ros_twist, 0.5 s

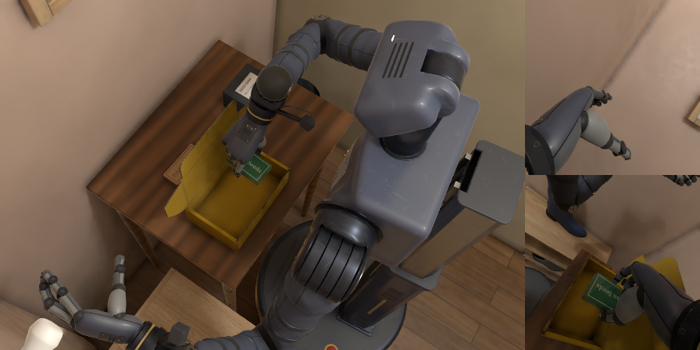R 329 28 195, 1 -2 -100, 19 98 -2, 36, tips 16 10 124, 15 78 125, 6 45 63, -10 42 56, -22 42 51. L 423 423 416, 77 -63 -5, -60 -70 -39, 96, tips 15 12 123, 21 -106 124, 4 -106 125, -13 -107 122, -28 -104 102. Base. Camera 89 489 1264, 17 -38 -91, -89 -46 3

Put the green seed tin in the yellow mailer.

right_twist: {linear: {x: 0.021, y: 0.007, z: -0.130}, angular: {x: 0.04, y: 0.04, z: 0.17}}
right_gripper: {position: 0.021}
right_thumb: {thumb_x: 0.000, thumb_y: 0.000, thumb_z: 0.000}
right_index: {index_x: 0.000, index_y: 0.000, index_z: 0.000}
right_middle: {middle_x: 0.000, middle_y: 0.000, middle_z: 0.000}
right_ring: {ring_x: 0.000, ring_y: 0.000, ring_z: 0.000}
right_little: {little_x: 0.000, little_y: 0.000, little_z: 0.000}
left_twist: {linear: {x: 0.000, y: 0.000, z: 0.000}, angular: {x: 0.00, y: 0.00, z: 0.00}}
left_gripper: {position: 0.096}
left_thumb: {thumb_x: 0.000, thumb_y: 0.000, thumb_z: 0.000}
left_index: {index_x: 0.000, index_y: 0.000, index_z: 0.000}
left_middle: {middle_x: 0.000, middle_y: 0.000, middle_z: 0.000}
left_ring: {ring_x: 0.000, ring_y: 0.000, ring_z: 0.000}
left_little: {little_x: 0.000, little_y: 0.000, little_z: 0.000}
cmd_vel: {linear: {x: 0.000, y: 0.000}, angular: {z: 0.000}}
